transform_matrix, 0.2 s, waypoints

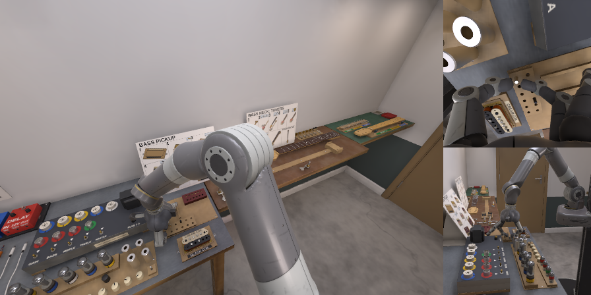R 428 372 24, 3 0 -100, 100 4 3, 13, tips 0 -19 158, 30 125 157, 0 17 160, -30 125 157. Base. Camera 28 153 745, 81 -4 -58, -5 -100 0
matrix: -0.035 0.999 0.031 0.428 0.999 0.035 0.002 0.372 0.000 0.031 -1.000 0.024; gripper: 0.013; thumb: 0.000 -0.019 0.158; index: 0.030 0.125 0.157; middle: 0.000 0.017 0.160; ring: -0.030 0.125 0.157
base: 0.000 0.000 0.000

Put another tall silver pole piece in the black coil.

matrix: -0.033 0.999 0.032 0.428 0.999 0.033 0.003 0.372 0.002 0.032 -0.999 0.024; gripper: 0.011; thumb: 0.000 -0.017 0.158; index: 0.030 0.125 0.156; middle: 0.000 0.014 0.160
